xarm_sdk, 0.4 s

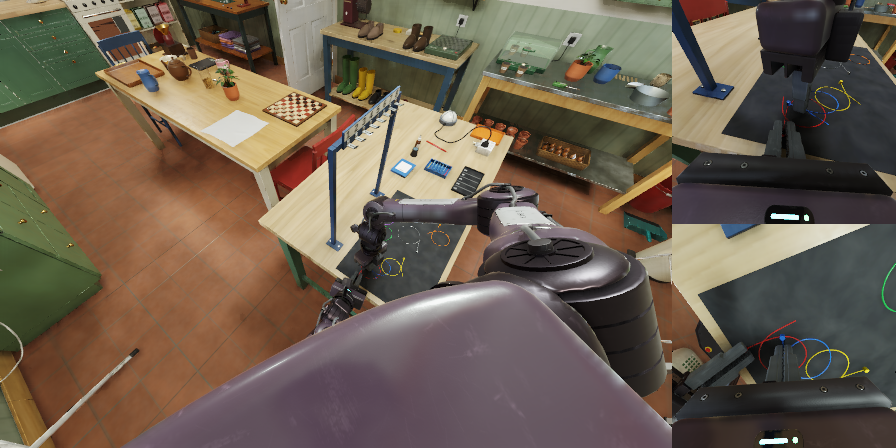R 361 -304 20, -12 -3 -99, 21 -98 0, 1. L 351 -246 16, 51 -72 -47, -81 -58 0, 6. Base. Camera 118 -36 793, 50 -26 -82, -46 -89 0
right.set_servo_cartesian([361.0, -304.4, 20.3, 179.8, 7.2, 12.2])
right.set_gripper_position(6)
left.set_servo_cartesian([350.8, -245.8, 16.5, 179.9, -61.7, -54.3])
left.set_gripper_position(45)
base.move(0.0, 0.0, 0.0)

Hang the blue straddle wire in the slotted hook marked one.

right.set_servo_cartesian([365.4, -307.4, 21.4, 180.2, 6.7, -11.0])
right.set_gripper_position(30)
left.set_servo_cartesian([345.9, -246.5, 16.8, 180.3, -62.0, -51.2])
left.set_gripper_position(48)
base.move(-0.1, -0.1, 0.0)
